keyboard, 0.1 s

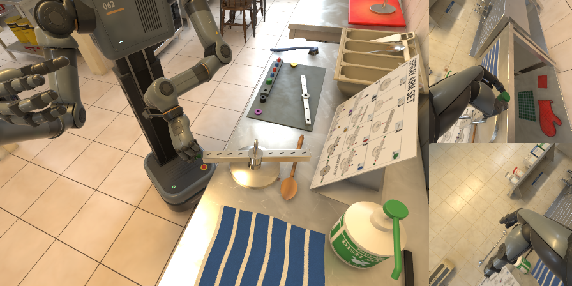R -269 180 309, 94 -11 32, 30 -18 -94, 96, tips 17 -13 122, 29 106 123, 6 107 125, -18 107 121. L -122 591 453, 35 93 3, -18 3 98, 8, tips 16 -29 123, 25 -61 125, 6 -45 64, -14 -43 56. Base. Camera 1529, -7 76 64, 100 9 0

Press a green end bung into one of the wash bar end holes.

L> d4 x8
